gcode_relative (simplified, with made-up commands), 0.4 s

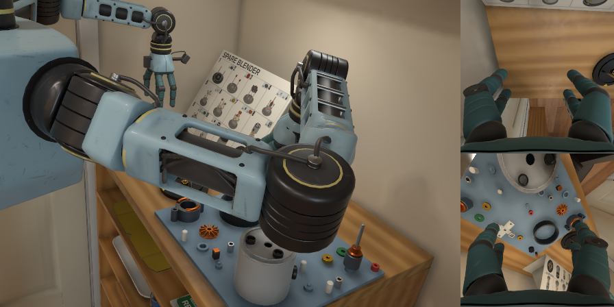R 420 -312 192, 1 21 -98, -54 82 18, 112, tips 19 -66 131, 19 66 131, -19 66 131, -19 -66 131. L 585 232 160, 0 0 -100, -31 -95 0, 91, tips 18 53 131, 19 -54 131, -19 -53 131, -19 53 131. Base. Camera -208 -672 577, 71 55 -44, 65 -75 10

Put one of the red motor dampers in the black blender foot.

T1 G91 G1 X18.8 Y22.4 Z-2.6 A-8.2 B0.2 C13.5 S111.7
T2 G91 G1 X0.0 Y0.5 Z-0.1 A0.0 B0.0 C0.0 S90.9
